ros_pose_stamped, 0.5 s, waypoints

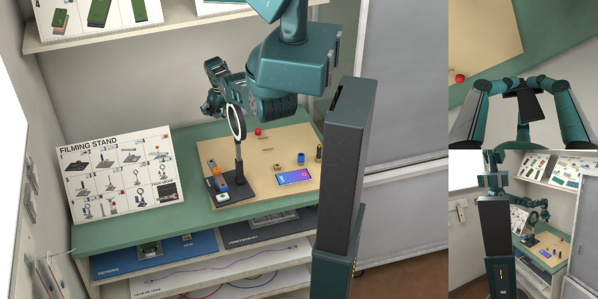R 489 -471 220, 46 -21 -86, 84 -19 50, 19, tips 0 -17 150, 13 8 149, -19 11 152. Base. Camera -242 1002 1375, 33 -70 -64, -93 -37 -7
pose: {position: {x: 0.4892, y: -0.4714, z: 0.2203}, orientation: {x: 0.760, y: 0.593, z: 0.123, w: 0.234}}
gripper: {position: 0.0194}
thumb: {thumb_x: 0.0000, thumb_y: -0.0165, thumb_z: 0.1495}
index: {index_x: 0.0134, index_y: 0.0078, index_z: 0.1495}
middle: {middle_x: -0.0190, middle_y: 0.0110, middle_z: 0.1520}
base: {forward: 0.0000, left: 0.0000, turn_left: 0.000}

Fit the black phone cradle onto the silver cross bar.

pose: {position: {x: 0.5246, y: -0.4282, z: 0.2084}, orientation: {x: 0.550, y: 0.802, z: 0.103, w: 0.211}}
gripper: {position: 0.0054}
thumb: {thumb_x: 0.0000, thumb_y: -0.0114, thumb_z: 0.1472}
index: {index_x: 0.0041, index_y: 0.0021, index_z: 0.1440}
middle: {middle_x: -0.0039, middle_y: 0.0019, middle_z: 0.1439}
base: {forward: -0.0002, left: 0.0000, turn_left: 0.000}
